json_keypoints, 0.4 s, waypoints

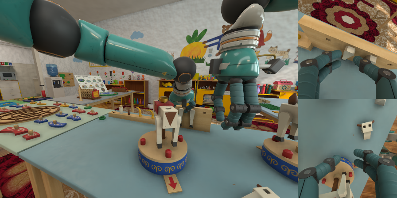R 440 -141 153, 0 0 -100, -100 -1 0, 25, tips 0 -22 145, 12 20 147, -12 21 146. L 664 -84 94, 66 -15 -74, 1 -98 20, 23, tips 0 21 145, 12 -19 147, -12 -20 146. Base. Head 6 12. Camera 192 10 249, 97 11 -21, 11 -99 0
{"right": {"points": [440.3, -141.1, 272.7, 462.7, -141.0, 152.7, 417.7, -141.3, 152.7], "thumb": [0.0, -21.5, 145.3], "index": [11.5, 20.5, 146.7], "middle": [-11.5, 20.6, 146.5]}, "left": {"points": [584.8, -66.8, 182.4, 663.9, -105.5, 98.1, 663.6, -63.4, 89.4], "thumb": [0.0, 20.6, 145.2], "index": [11.5, -19.3, 146.7], "middle": [-11.5, -19.8, 146.1]}, "base": [0.0, 0.0, 0.000], "head": [0.111, 0.209]}

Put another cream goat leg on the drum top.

{"right": {"points": [440.3, -141.0, 272.8, 462.9, -140.9, 152.7, 417.5, -141.2, 152.8], "thumb": [0.0, -22.3, 145.4], "index": [11.5, 20.8, 146.7], "middle": [-11.5, 20.1, 146.5]}, "left": {"points": [592.1, -68.9, 176.5, 671.2, -102.8, 91.2, 671.0, -70.5, 84.6], "thumb": [0.0, 15.1, 145.1], "index": [11.5, -12.8, 146.5], "middle": [-11.5, -15.4, 146.1]}, "base": [0.2, -0.1, 0.000]}
